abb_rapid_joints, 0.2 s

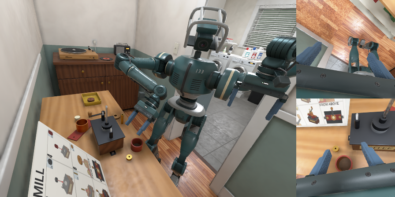R joints 98 21 -105 109 -135 86 105, 531 -60 118, 73 -13 -67, -17 -98 1, 72. L joints -11 127 34 108 131 -95 35, 357 312 316, 0 0 -100, 0 -100 0, 110. Torso joints 371. Base. Camera 912 220 529, -76 -45 -47, -56 82 13
T_ROB_R: MoveAbsJ [97.6,20.9,-105.3,109.3,-134.9,86.0,105.0], vmax, fine, tool0;
T_ROB_R: g_MoveTo 71.8;
T_ROB_L: MoveAbsJ [-10.9,127.2,34.1,107.9,130.8,-94.9,34.8], vmax, fine, tool0;
T_ROB_L: g_MoveTo 110.0;
Set_torso [371.0];
Set_base [0.0,0.0,0.0];

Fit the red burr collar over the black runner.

T_ROB_R: MoveAbsJ [94.1,16.2,-108.7,107.2,-138.3,85.8,109.2], vmax, fine, tool0;
T_ROB_L: MoveAbsJ [-10.9,127.2,34.1,108.0,130.8,-94.8,34.8], vmax, fine, tool0;
Set_base [-0.1,-0.1,0.0];
